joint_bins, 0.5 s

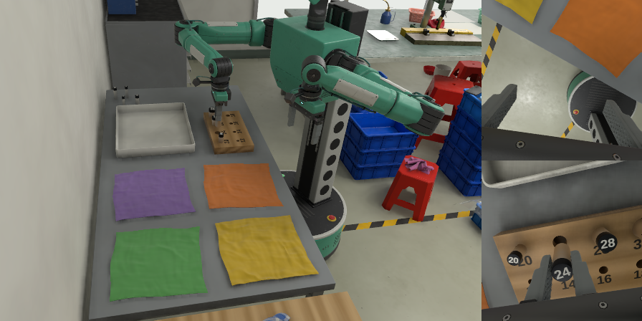R joints 91 21 -92 108 -90 89 -72, 496 -5 109, 1 -1 -100, -35 -94 1, 23. L joints 110 80 -88 118 -76 107 -140, 439 428 257, 0 -1 -100, -1 -100 1, 110. Torso joints 559. Base. Camera 1269 1282 938, -47 -67 -57, -84 54 6

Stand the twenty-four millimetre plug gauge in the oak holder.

124 126 124 127 123 125 129 40 128 128 128 128 128 128 128 255 128 128 128 128
